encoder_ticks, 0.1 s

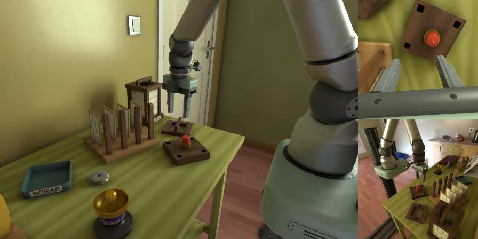R joints -35 28 -46 120 29 43 70, 465 -27 157, 0 0 -100, -99 16 0, 56. Torso joints 524. Base. Camera 122 605 442, 43 -81 -40, -87 -49 4
1652,2362,1525,3416,2378,2541,2842,56,524,0,0,2048

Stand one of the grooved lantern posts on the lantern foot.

1664,2400,1518,3286,2365,2643,2897,44,524,0,0,2048
